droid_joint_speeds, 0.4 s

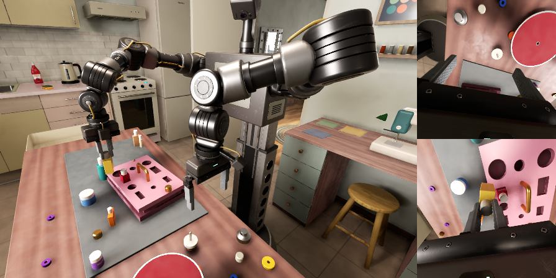R joints 104 8 -120 64 -70 24 56, 639 -149 1034, 1 0 -100, -100 -2 -1, 21. L joints 112 35 -120 110 -68 12 73, 500 270 1042, 0 0 -100, 100 0 0, 110. Torso joints 811. Base. Camera 788 588 1413, -60 -67 -43, -75 66 2

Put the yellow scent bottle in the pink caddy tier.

[0.27, 0.25, 0.15, 1.14, 0.08, -0.21, 0.42, 0.86, 0.00, 0.00, 0.00, 0.00, 0.00, 0.00, 0.00, 0.00, -0.001, 0.000, 0.000, 0.000]
